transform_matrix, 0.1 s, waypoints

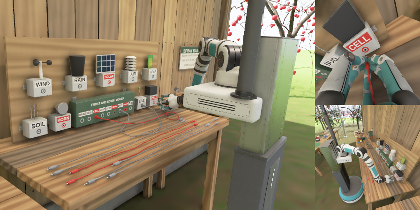R 708 -390 51, 94 11 -33, -33 -3 -94, 5, tips 0 -15 143, 12 -2 145, 6 7 142, -5 6 142, -9 -3 145. Base. Camera -370 1099 514, 58 -78 -25, -79 -60 6
matrix: 0.116 -0.332 0.936 0.708 -0.993 -0.034 0.111 -0.390 -0.005 -0.943 -0.333 0.051; gripper: 0.005; thumb: 0.000 -0.015 0.143; index: 0.012 -0.002 0.145; middle: 0.006 0.007 0.142; ring: -0.005 0.006 0.142; little: -0.009 -0.003 0.145
base: 0.000 0.000 0.000

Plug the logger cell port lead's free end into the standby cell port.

matrix: 0.117 -0.333 0.936 0.713 -0.993 -0.031 0.113 -0.390 -0.008 -0.942 -0.335 0.051; gripper: 0.018; thumb: 0.000 0.006 0.128; index: -0.025 0.008 0.111; middle: -0.013 -0.018 0.114; ring: 0.013 -0.019 0.115; little: 0.026 0.009 0.110
